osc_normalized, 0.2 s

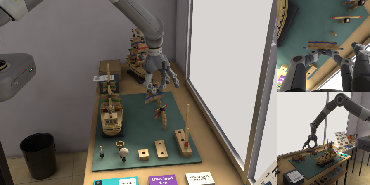R 635 292 141, 6 5 -100, 76 65 7, 10, tips 0 -18 175, 30 96 175, 0 15 177, -30 96 175. Base. Camera 598 -830 668, -4 90 -43, 100 3 -3

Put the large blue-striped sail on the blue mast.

[-0.171, -0.022, 0.207, 0.006, 0.002, -0.177, 1.00, 0.000, 0.000, 0.000, 0.000, 0.000, 0.000, 0.000, 0.000, 0.000, 0.000, 0.000, 0.000, 0.000, 0.000, 0.000]
